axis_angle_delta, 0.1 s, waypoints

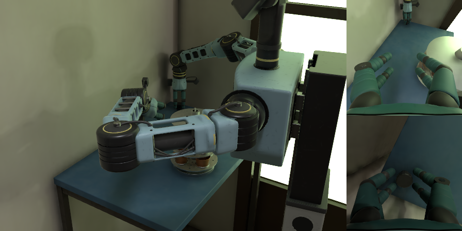R 511 -550 27, 0 0 -100, -37 93 0, 35, tips 19 -26 131, 19 25 131, -19 25 131, -19 -26 131. L 432 -58 221, 16 -80 -58, -98 -20 0, 49, tips 19 33 131, 19 -33 131, -19 -32 131, -19 33 131. Base. Camera -94 1063 825, 33 -83 -45, -93 -37 0

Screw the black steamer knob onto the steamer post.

right position: 0.0 0.0 0.1; rotation: 0.32 -0.90 0.29 0.3; gripper: 1.0; thumb: 0.0 1.3 0.0; index: 0.0 -1.1 0.0; middle: 0.0 -1.1 0.0; ring: 0.0 1.3 0.0
left position: -0.1 0.1 0.0; rotation: 0.02 0.83 0.56 0.3; gripper: 5.0; thumb: 0.0 0.0 0.0; index: 0.0 0.0 0.0; middle: 0.0 0.0 0.0; ring: 0.0 0.0 0.0
